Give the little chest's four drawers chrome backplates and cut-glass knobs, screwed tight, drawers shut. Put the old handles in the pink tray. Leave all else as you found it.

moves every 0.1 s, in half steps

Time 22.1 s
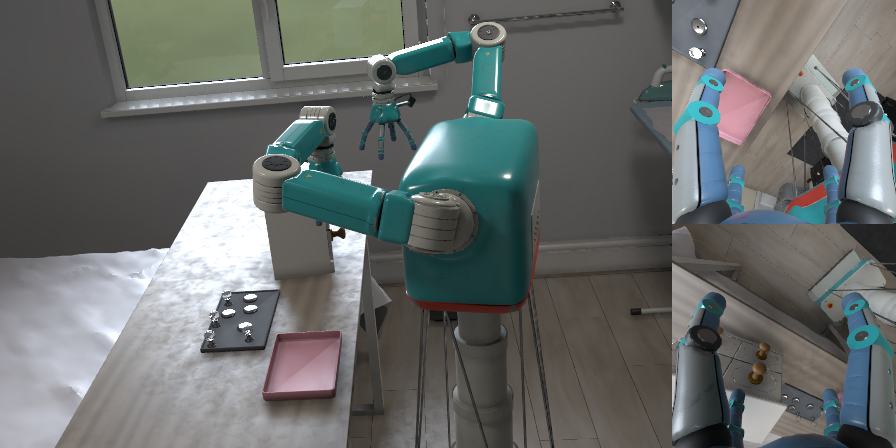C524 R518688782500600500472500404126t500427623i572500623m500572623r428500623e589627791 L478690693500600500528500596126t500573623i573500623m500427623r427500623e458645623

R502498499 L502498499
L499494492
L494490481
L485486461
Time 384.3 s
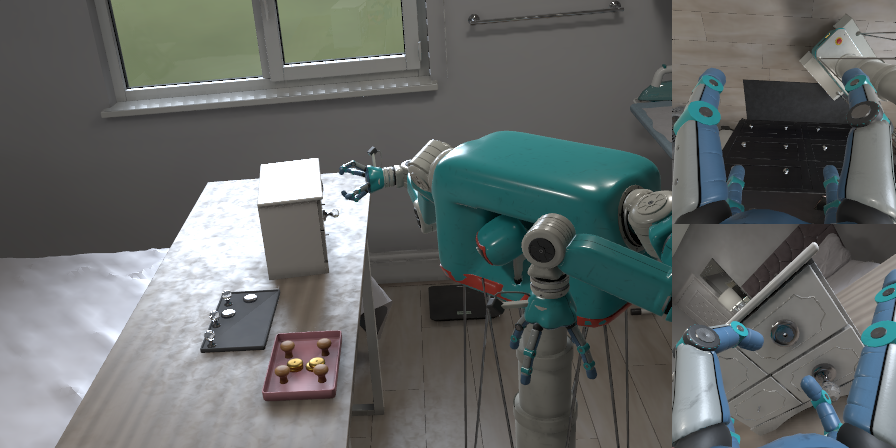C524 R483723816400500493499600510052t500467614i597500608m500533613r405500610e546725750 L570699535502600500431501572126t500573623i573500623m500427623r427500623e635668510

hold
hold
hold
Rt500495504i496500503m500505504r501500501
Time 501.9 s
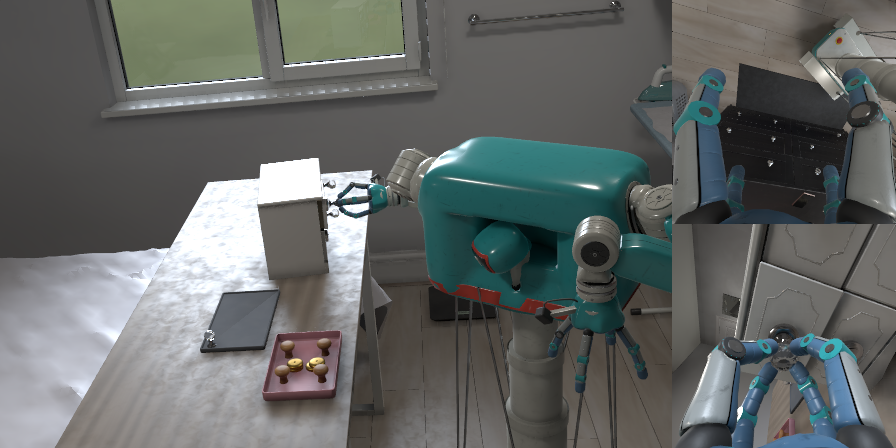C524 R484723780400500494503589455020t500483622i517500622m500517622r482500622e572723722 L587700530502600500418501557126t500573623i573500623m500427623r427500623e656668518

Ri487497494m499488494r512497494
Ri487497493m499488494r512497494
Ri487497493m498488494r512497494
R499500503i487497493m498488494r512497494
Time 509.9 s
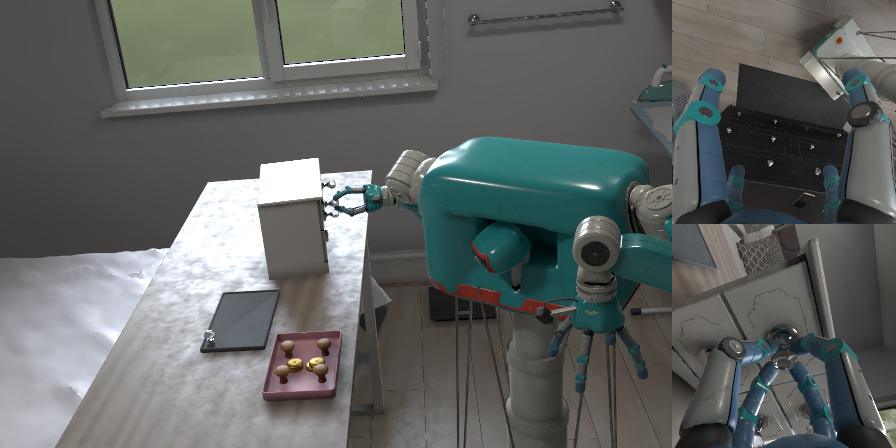C524 R480723780400500493494454589021t500483622i517500622m500517622r483500622e556734718 L587700530502600500418501557126t500573623i573500623m500427623r427500623e656668518

R501502504379500491500
R501500504381500490500
R501500504381500490500
R499502504382500492500e517494494
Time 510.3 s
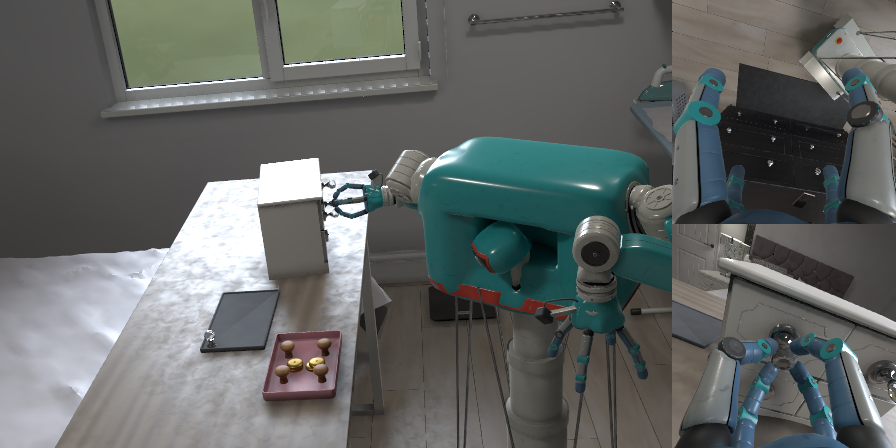C524 R480723780400500493494550586021t500483622i517500622m500517622r483500622e561731719 L587700530502600500418501557126t500573623i573500623m500427623r427500623e656668518

R499502503382500492500
R501500502381500490500
R499500503381498490500
R499502504381498490500
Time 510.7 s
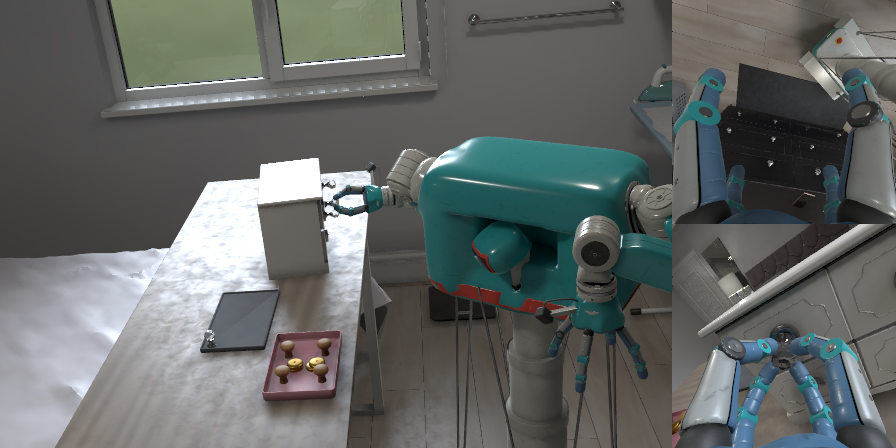C524 R480723780400500493498599516021t500483622i517500622m500517622r483500622e565728721 L587700530502600500418501557126t500573623i573500623m500427623r427500623e656668518

R501502504381500490500
R499502504396500490500t500505498i492500497m500492497r508500497
R499502504441500494500t500501499i498500499m500498499r502500499
R501502504496500499500t500499500i501500500m500501500r499500500
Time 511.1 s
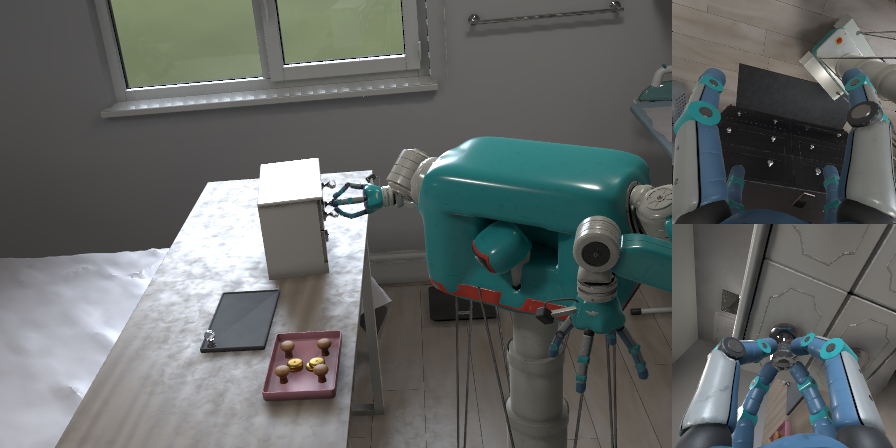C524 R480723780400500493503591459022t500482622i518500622m500517623r482500623e569724723 L587700530502600500418501557126t500573623i573500623m500427623r427500623e656668518

R503502503556500505500t500497500i503500500m500502500r498500500
R506500504599500508500t500497500i504500500m500503500r497500500
R503498503616500508500t500496500i504500500m500505500r496500500
R503498503619500510500m500505500r497500500
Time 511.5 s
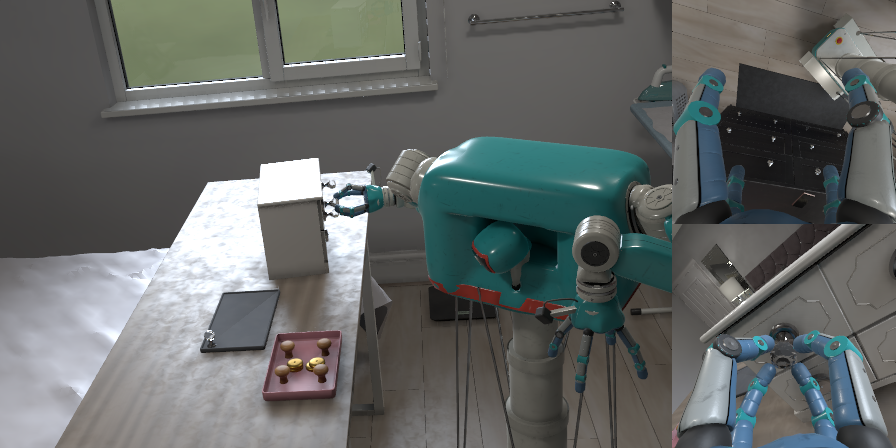C524 R481723780400500493498596529030t500478623i521500622m500521623r479500623e566727721 L587700530502600500418501557126t500573623i573500623m500427623r427500623e656668518

R503500503619500510500t500497500i503500500m500504500r497500500
R501502504619500510500m500503500r497500500
R501500504619500510500i502500501
R501498504619500510500i502500501
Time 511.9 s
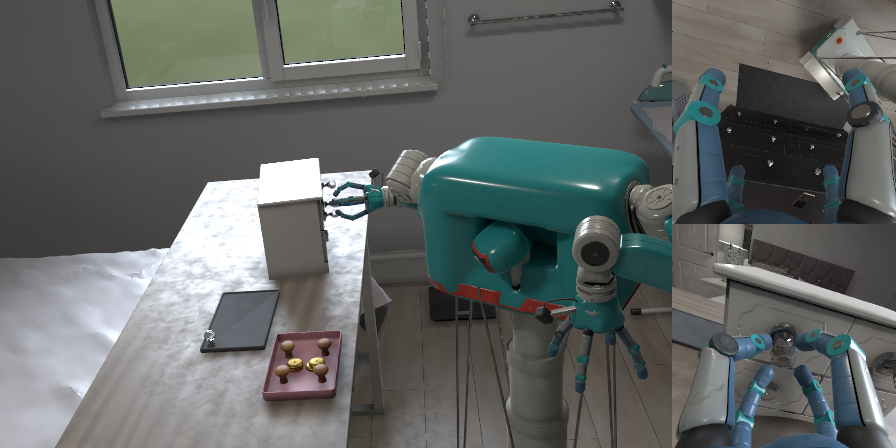C524 R481723780400500493493537593035t500476623i524500623m500524623r476500623e561731719 L587700530502600500418501557126t500573623i573500623m500427623r427500623e656668518

R501498502619500510500t500499501m500501501r499500501
R503500501618500508500
R503500503619500510500
R501500504619500510500
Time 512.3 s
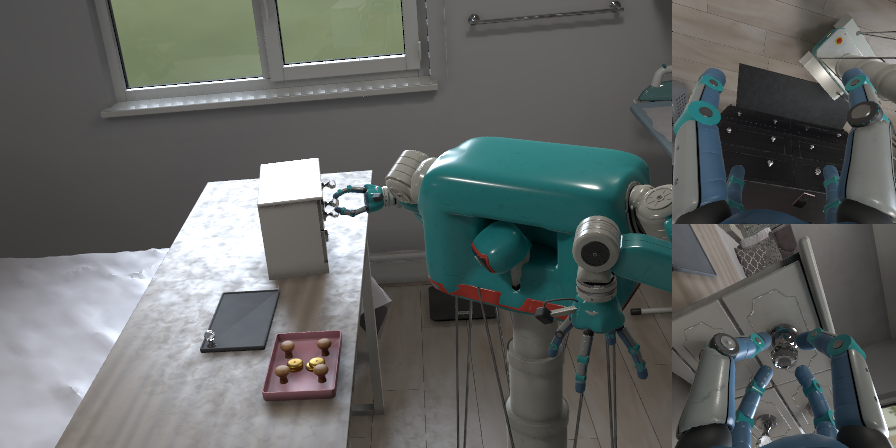C524 R481723780400500493493461592037t500475623i525500623m500525623r475500623e556734718 L587700530502600500418501557126t500573623i573500623m500427623r427500623e656668518

R501500504617500510500e474520483
R501500504617500510500t500502499i499500499m500497499r502500499
R501500504619500510500t500506498i493500498m500492497r508500497
R501498502604500508500t500506500i495500500m500494500r506500500
